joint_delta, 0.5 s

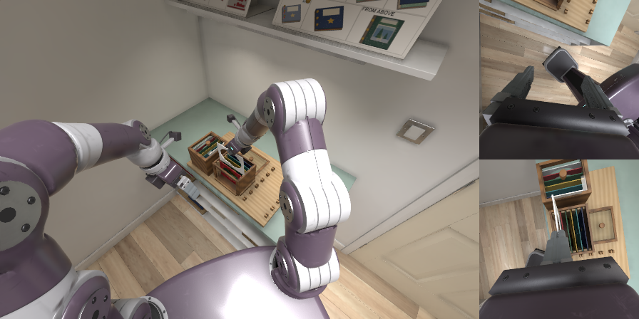R joints 5 23 18 104 62 18 89, 535 -168 1111, 44 24 -86, 49 -87 1, 2. L joints -17 9 0 120 20 50 131, 356 36 1211, -3 -26 -96, -80 -58 19, 94. Torso joints 839. Base. Camera 15 -25 1710, 60 -21 -77, -33 -95 0

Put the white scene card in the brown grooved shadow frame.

R473517521472541483482499 L501500500500501500499500 B500500500
